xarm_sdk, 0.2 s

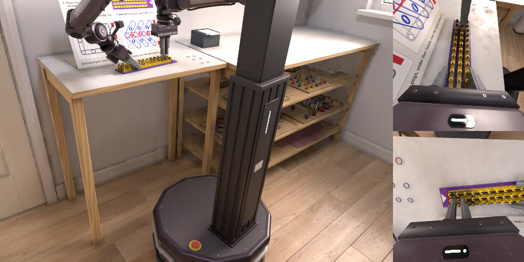R 429 -74 848, 0 0 -100, 1 100 0, 10. L 434 87 820, 0 -74 -68, -100 0 0, 50. Base. Camera -565 760 1216, 58 -63 -51, -71 -70 7
right.set_servo_cartesian([428.6, -74.0, 848.5, -179.8, 0.1, 179.6])
right.set_gripper_position(77)
left.set_servo_cartesian([434.0, 87.0, 820.0, -179.6, -47.4, -90.4])
left.set_gripper_position(387)
base.move(0.0, 0.0, 0.0)

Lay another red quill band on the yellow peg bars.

right.set_servo_cartesian([429.8, -74.5, 853.9, -179.8, -0.1, 179.7])
left.set_servo_cartesian([429.6, 88.5, 807.6, -179.8, -45.8, -90.1])
